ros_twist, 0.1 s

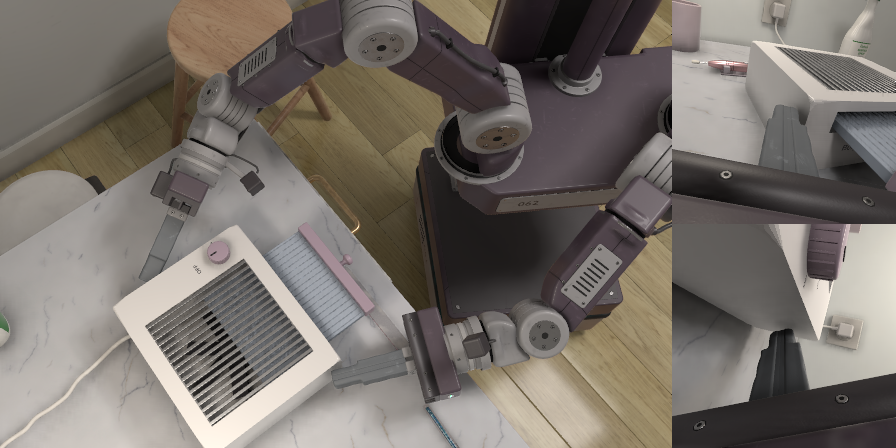R 272 -703 812, 82 -48 -32, 43 15 89, 0. L 439 -453 807, 13 -98 -14, -99 -13 0, 0. Camera 632 -477 1733, -41 4 -91, 9 100 0

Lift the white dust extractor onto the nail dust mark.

right_twist: {linear: {x: 0.002, y: 0.001, z: 0.129}, angular: {x: 0.00, y: 0.00, z: 0.00}}
right_gripper: {position: 0.000}
left_twist: {linear: {x: -0.003, y: -0.001, z: 0.124}, angular: {x: 0.00, y: 0.00, z: 0.00}}
left_gripper: {position: 0.000}
